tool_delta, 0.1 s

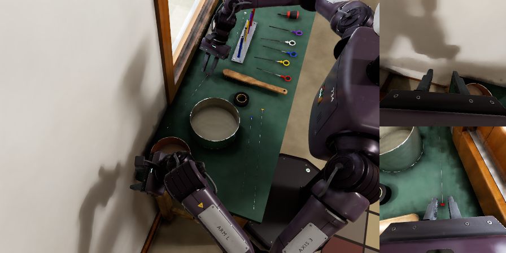R 66 1069 818, -30 82 -49, -85 0 52, 23. L -157 903 303, -66 74 12, 18 0 98, 45. Camera 1103, -1 89 46, 100 1 0

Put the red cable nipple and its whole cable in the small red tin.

R497498503499500501497 L500500500
